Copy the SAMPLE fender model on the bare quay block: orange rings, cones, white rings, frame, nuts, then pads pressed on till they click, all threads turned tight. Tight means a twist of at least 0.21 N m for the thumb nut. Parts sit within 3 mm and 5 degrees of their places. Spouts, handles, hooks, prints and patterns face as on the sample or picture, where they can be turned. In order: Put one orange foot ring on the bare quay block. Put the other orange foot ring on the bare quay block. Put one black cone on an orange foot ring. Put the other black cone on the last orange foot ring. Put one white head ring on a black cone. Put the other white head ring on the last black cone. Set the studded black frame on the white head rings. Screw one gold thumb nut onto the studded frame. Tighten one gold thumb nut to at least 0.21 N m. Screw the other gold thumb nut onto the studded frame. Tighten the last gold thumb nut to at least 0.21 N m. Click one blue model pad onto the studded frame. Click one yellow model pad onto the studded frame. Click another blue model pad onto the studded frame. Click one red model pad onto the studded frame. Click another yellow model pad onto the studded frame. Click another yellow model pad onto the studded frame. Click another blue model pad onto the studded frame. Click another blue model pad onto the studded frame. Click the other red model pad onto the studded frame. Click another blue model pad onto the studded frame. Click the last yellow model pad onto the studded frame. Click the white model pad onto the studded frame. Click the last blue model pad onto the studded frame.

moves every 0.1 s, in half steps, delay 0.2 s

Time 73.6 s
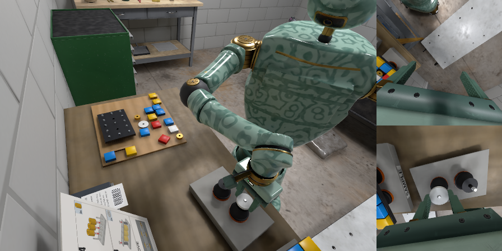C541 R548632321500600500444500583042e510583381 L652595287500600500592500460110e707567327

hold
hold
R500506500
R500514500
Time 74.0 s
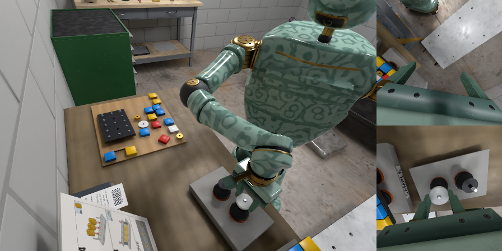C541 R548633321500600500444499583042e510583381 L652595287500600499592500460110e707567327

R500518500
R500514500
R500508500
hold
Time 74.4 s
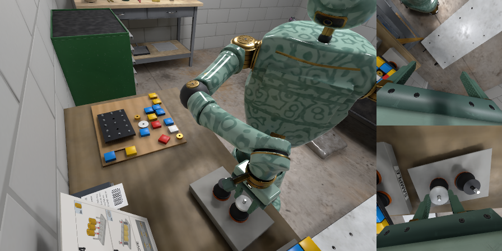C541 R548636321500600500444500583042e510586381 L652595287500600499592500460110e707567327

hold
R500500500500500500514
hold
hold
hold
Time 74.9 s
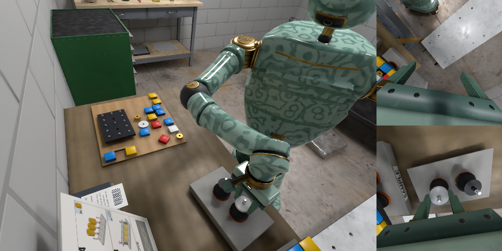C541 R548636321500600500444499583056e510586381 L652595287500600500592500460110e707567327

hold
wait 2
R500482502
R498464502
R493442507
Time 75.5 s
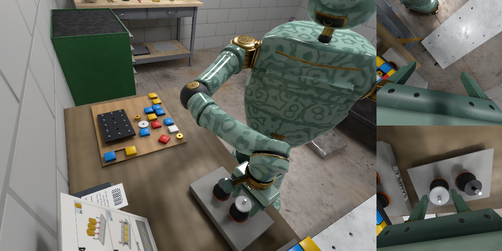C541 R548636321500600500444499583056e510585381 L652595287500600500592500460110e707567327

R486432519
R463444544500496500500e456474535
R438468569500490500495
R424492582500486500500
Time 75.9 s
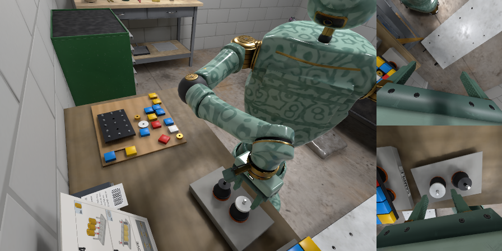C541 R546624323500600500444500583056e505578384 L652595287500600500592500460110e707566327

R424506584500486500500
R426516584502484500500
R426522584502484500500
R424524582502484498500
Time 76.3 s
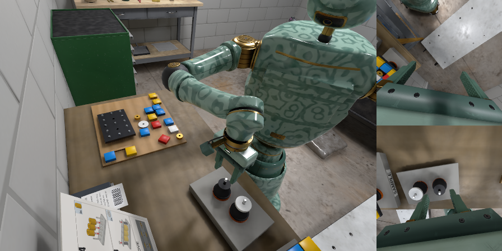C541 R530622340500600499436501577051e490579402 L652595287500600500592500460110e707567327

R424524584502484498500
R424524584502484500500
R426524582500484500500
R426524582500484500500
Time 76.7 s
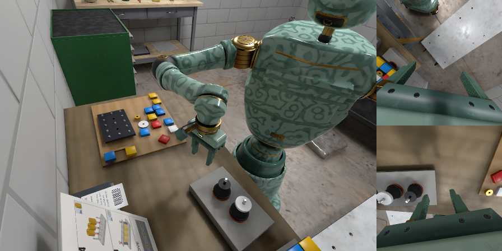C541 R514627358500600500427501569051e482583424 L652595287500600500592500460110e707566327

R426522582500484500500
R426522582502486500500
R426522582502486500500
R426524582500484500500
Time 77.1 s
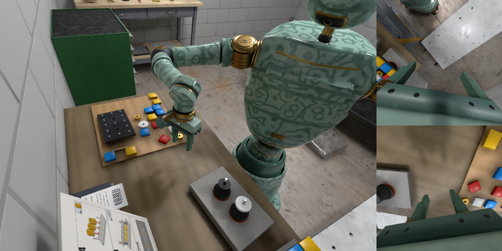C541 R497633378500600500419501559051e479581447 L652595287500600500592500460110e707566327

R426522580500484502500
R426522580500484502500
R426522582500484500500
R426522582500484500500
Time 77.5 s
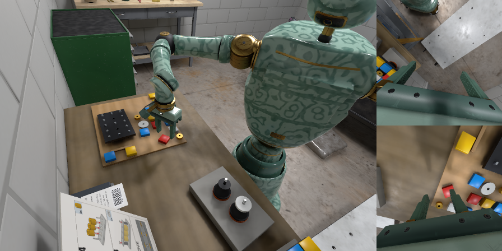C541 R483637393500600500413500550051e482573466 L652595287500600500592500460110e707566327

R428522580500486500500
R436520571500490500500
R445516562500494502500
R459512546500496502500
